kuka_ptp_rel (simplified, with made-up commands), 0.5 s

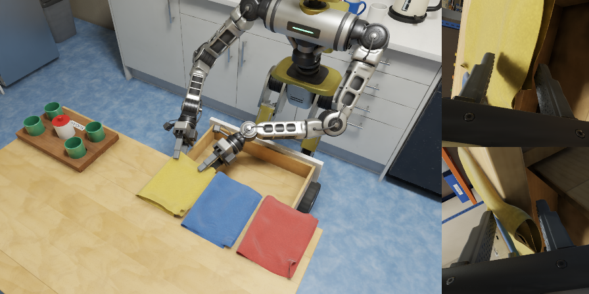R joints 18 37 -33 89 -152 18 111, 586 -205 798, 87 35 -35, -38 0 -93, 47. L joints 38 0 -66 68 -27 -40 -13, 584 -102 796, 87 -33 -36, -38 0 -93, 47. Torso joints 379. Base. Camera 1186 333 1691, -59 -36 -72, -53 85 1

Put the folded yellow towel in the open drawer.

R: PTP_REL {A1 -2.89, A2 -1.16, A3 3.97, A4 2.29, A5 2.20, A6 1.47, A7 -4.60}
R: GRIP(13.8)
L: PTP_REL {A1 -0.48, A2 0.74, A3 -0.17, A4 2.59, A5 0.21, A6 -1.51, A7 -0.64}
L: GRIP(14.1)
